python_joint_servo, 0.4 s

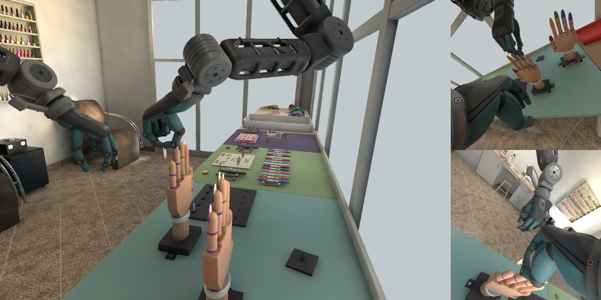R joints -35 28 -79 119 -70 -71 59, 17 9 257, 13 -13 -98, 89 46 5, 0, tips 18 38 106, 19 51 107, 7 45 63, -11 43 56. L joints 42 56 -107 119 70 -34 -62, 150 122 204, -1 -2 -100, 49 87 -2, 24, tips 15 -27 124, 24 -67 125, 6 -67 125, -10 -40 66. Torso joints 676. Camera -503 283 425, 72 -63 -28, -66 -75 2
right.servo_j([-0.619, 0.490, -1.378, 2.072, -1.213, -1.237, 1.037])
right.gripper.move(0.000)
right.move_thumb(0.018, 0.038, 0.106)
right.move_index(0.019, 0.051, 0.107)
right.move_middle(0.007, 0.045, 0.063)
right.move_ring(-0.011, 0.043, 0.056)
left.servo_j([0.726, 0.980, -1.867, 2.081, 1.216, -0.601, -1.085])
left.gripper.move(0.024)
left.move_thumb(0.015, -0.027, 0.124)
left.move_index(0.024, -0.067, 0.125)
left.move_middle(0.006, -0.067, 0.125)
left.move_ring(-0.010, -0.040, 0.066)
torso.move(0.676)

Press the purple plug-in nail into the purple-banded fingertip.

right.servo_j([-0.621, 0.492, -1.380, 2.027, -1.232, -1.221, 1.086])
right.move_thumb(0.018, 0.043, 0.103)
right.move_index(0.020, 0.046, 0.103)
right.move_ring(-0.011, 0.043, 0.055)
left.servo_j([0.725, 0.980, -1.867, 2.081, 1.215, -0.600, -1.085])
left.gripper.move(0.025)
left.move_thumb(0.015, -0.028, 0.124)
left.move_index(0.025, -0.067, 0.125)
